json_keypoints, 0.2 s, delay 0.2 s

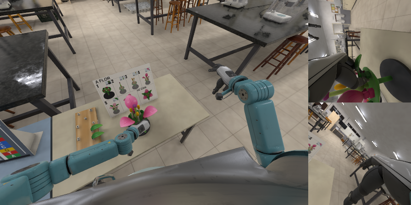R 442 -400 1146, 47 -9 -88, 87 -15 47, 96, tips 15 -12 123, 21 106 124, 4 106 125. L 417 -6 913, 71 12 -69, -22 97 -6, 4, tips 16 -34 124, 16 -60 125, 6 -45 63. Base. Head -13 53. Camera 95 -17 1537, 58 -14 -80, -23 -97 0
{"right": {"points": [386.0, -388.9, 1251.5, 391.7, -390.9, 1118.4, 492.3, -408.4, 1173.5], "thumb": [15.0, -12.0, 123.1], "index": [21.2, 105.7, 124.2], "middle": [4.0, 106.3, 125.3]}, "left": {"points": [331.5, -20.8, 995.6, 414.7, 5.5, 912.3, 419.9, -17.6, 913.7], "thumb": [15.9, -33.8, 123.7], "index": [15.9, -60.2, 124.7], "middle": [6.5, -44.7, 62.6]}, "base": [0.0, 0.0, 0.000], "head": [-0.228, 0.932]}

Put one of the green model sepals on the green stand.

{"right": {"points": [386.3, -389.0, 1251.5, 392.0, -391.0, 1118.3, 492.5, -408.5, 1173.4], "index": [21.2, 105.6, 124.3]}, "left": {"points": [331.3, -20.7, 993.5, 414.9, 3.6, 910.3, 419.3, -15.9, 911.4], "thumb": [16.8, -43.0, 121.6], "index": [16.9, -52.2, 122.7]}, "base": [0.2, 0.0, 0.000]}
